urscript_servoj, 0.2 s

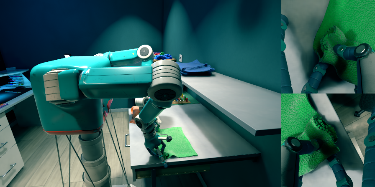R joints 95 32 -125 120 46 -50 -69, 368 -146 766, 29 1 -96, -92 -29 -28, 5, tips 0 -18 121, 81 0 120, 0 0 122, -75 0 122. L joints 107 11 -131 109 -122 39 122, 372 64 765, 29 -1 -96, 92 -29 28, 8, tips 0 19 122, 75 0 122, 0 -2 120, -78 0 121. Torso joints 436. Base. Camera 273 -728 1298, 3 94 -33, 100 -5 -3
servoj([1.6523, 0.5668, -2.1894, 2.0858, 0.7970, -0.8805, -1.2071]) # right
rq_move(245) # right
set_thumb([0.000, -0.018, 0.121]) # right
set_index([0.081, 0.000, 0.120]) # right
set_middle([0.000, 0.000, 0.122]) # right
set_ring([-0.075, 0.000, 0.122]) # right
servoj([1.8745, 0.1894, -2.2905, 1.9056, -2.1376, 0.6834, 2.1211]) # left
rq_move(239) # left
set_thumb([0.000, 0.019, 0.122]) # left
set_index([0.075, 0.000, 0.122]) # left
set_middle([0.000, -0.002, 0.120]) # left
set_ring([-0.078, 0.000, 0.121]) # left
set_torso([0.436])
set_base([0.000, 0.000, 0.0000])

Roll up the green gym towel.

servoj([1.6503, 0.5652, -2.1923, 2.0802, 0.8020, -0.8765, -1.2115]) # right
rq_move(255) # right
set_thumb([0.000, 0.007, 0.105]) # right
set_index([0.085, 0.000, 0.117]) # right
set_middle([0.000, -0.033, 0.085]) # right
servoj([1.8714, 0.1867, -2.2944, 1.8989, -2.1301, 0.6780, 2.1142]) # left
rq_move(255) # left
set_thumb([0.000, -0.008, 0.104]) # left
set_index([0.076, 0.000, 0.122]) # left
set_middle([0.000, 0.029, 0.089]) # left
set_ring([-0.077, 0.000, 0.121]) # left
